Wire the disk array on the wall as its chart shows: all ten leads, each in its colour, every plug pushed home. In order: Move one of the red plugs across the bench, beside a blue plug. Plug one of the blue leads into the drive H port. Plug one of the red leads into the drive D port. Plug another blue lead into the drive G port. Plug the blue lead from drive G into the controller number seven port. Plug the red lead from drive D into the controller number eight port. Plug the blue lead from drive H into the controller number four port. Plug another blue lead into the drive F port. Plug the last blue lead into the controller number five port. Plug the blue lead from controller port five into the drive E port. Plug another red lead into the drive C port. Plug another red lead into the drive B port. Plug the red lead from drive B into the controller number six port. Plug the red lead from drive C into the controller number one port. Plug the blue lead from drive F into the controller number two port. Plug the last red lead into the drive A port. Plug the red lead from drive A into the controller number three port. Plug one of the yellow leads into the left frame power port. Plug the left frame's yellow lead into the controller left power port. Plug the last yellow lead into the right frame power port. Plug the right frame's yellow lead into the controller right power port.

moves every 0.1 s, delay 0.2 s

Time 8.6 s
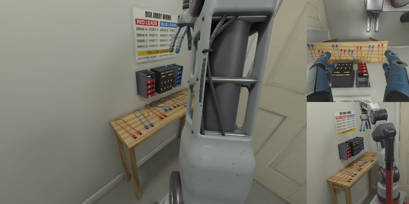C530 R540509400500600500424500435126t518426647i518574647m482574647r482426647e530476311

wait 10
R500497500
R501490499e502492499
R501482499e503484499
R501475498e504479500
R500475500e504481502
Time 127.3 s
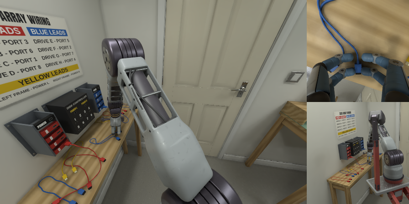C530 R437644393489599497476500597019t519482631i518517630m482515629r482486629e478511343

R496501499502501491500m500501500r500499500
R495503499503501488500m500502502r500497502
R495504499503501490500m500503503r500497503
R497504500502501494500
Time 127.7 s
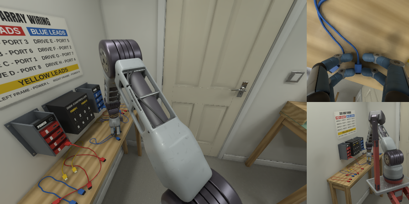C530 R436644393498600499477500597020t519482630i518518630m482515628r482485628e474512341

R500501500501501497500
R500501500
hold
hold
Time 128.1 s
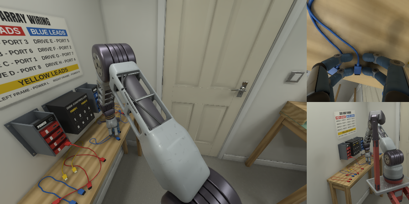C530 R435646393507600502478500598020t519482630i518518630m482518630r482483630e471514341

Rt499500500
hold
hold
Rt500500501i500500501
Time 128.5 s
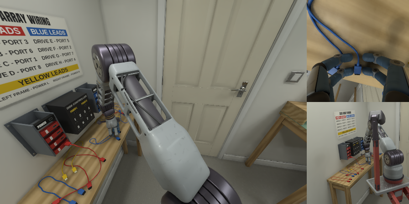C530 R435646393507600502478500598020t518482630i518518630m482518630r482483630e471514341

hold
R500501500t500504500i500497500m500496500r500503500
Rt500505500i500495500m500495500r500505500
R500502500m500495500
Rt500503500i500495500m500501500r500499500
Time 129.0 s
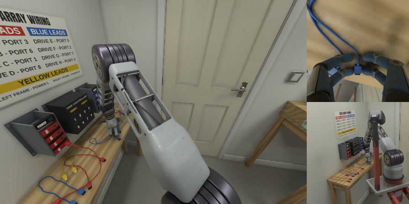C530 R435646393507600502478500598014t518485630i518515630m482515631r482485630e471514341

Rt500503501i500495501m500501500r500499500
hold
Rt500503501i500495501
Rt500503500i500495500
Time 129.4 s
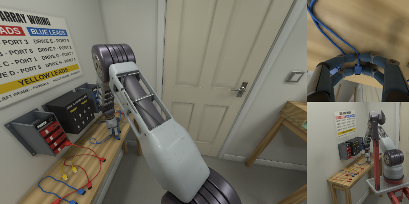C530 R435646393507600502478500598005t518489630i518510630m482516631r482484631e471514341

Rt500503500i500495500
Rt500503500i500495500
Rt500504500i500495500
Rt500500499i500498499m500498499r500502499
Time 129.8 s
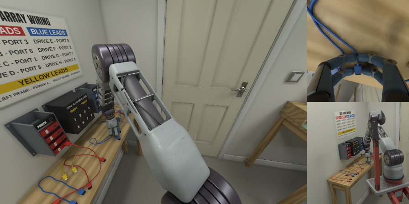C530 R435645393507600502478500598000t518491631i518507631m482516631r482484631e471514341

Rt500511492i500481487m500481489r500519489
Rt500520482i500470471m500469475r500531475
Rt500525476i500465461m500465466r500536466
Rt501525477i500465462m500465467
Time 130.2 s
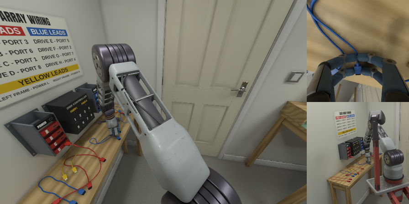C530 R435646393507600502478500598000t518492630i518506630m482513629r482485630e471514341

Rt501525479i500465465m500465468r500536467
hold
R500499500
R500495500i500465464
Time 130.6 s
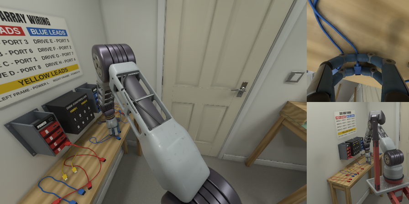C530 R435646393507600501478500598000t519492630i518506629m482513629r482485630e471514341

R500489500t500524477
R500484500i500465463
R500483500
R499487500t498524479
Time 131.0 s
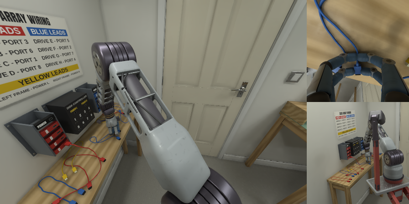C530 R435642393507600502478500598000t520493629i518505629m482513629r482485630e472512340

R500492500i500466465
Rt499524479
R500499500
hold
